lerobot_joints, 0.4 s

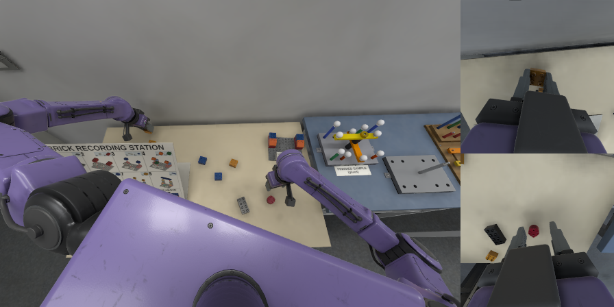R joints 31 35 114 118 -97 -120 77, 345 -80 82, 0 0 -100, 56 -83 0, 50. L joints 129 82 7 91 -79 -37 23, 417 556 53, 25 3 -97, 12 -99 0, 30. Torso joints 825. Base. Head 20 64. Camera 107 22 759, 41 15 -90, 34 -94 0
{"right_j1.pos": 31.2, "right_j2.pos": 34.6, "right_j3.pos": 113.8, "right_j4.pos": 118.4, "right_j5.pos": -96.7, "right_j6.pos": -120.1, "right_j7.pos": 76.7, "right_grip.pos": 53, "left_j1.pos": 129.2, "left_j2.pos": 82.3, "left_j3.pos": 7.3, "left_j4.pos": 91.1, "left_j5.pos": -79.2, "left_j6.pos": -37.2, "left_j7.pos": 22.7, "left_grip.pos": 32, "t1.pos": 825.1, "forward.pos": 0.0, "left.pos": 0.0, "turn_left.pos": 0.0, "pan.pos": 20.1, "tilt.pos": 64.3}

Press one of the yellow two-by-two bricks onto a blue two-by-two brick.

{"right_j1.pos": 31.4, "right_j2.pos": 34.7, "right_j3.pos": 113.8, "right_j4.pos": 118.7, "right_j5.pos": -96.3, "right_j6.pos": -120.5, "right_j7.pos": 77.1, "right_grip.pos": 53, "left_j1.pos": 124.7, "left_j2.pos": 65.9, "left_j3.pos": 10.1, "left_j4.pos": 104.3, "left_j5.pos": -93.6, "left_j6.pos": -35.2, "left_j7.pos": 58.0, "left_grip.pos": 0, "t1.pos": 822.8, "forward.pos": 0.1, "left.pos": 0.0, "turn_left.pos": 0.0, "pan.pos": 20.0, "tilt.pos": 64.3}
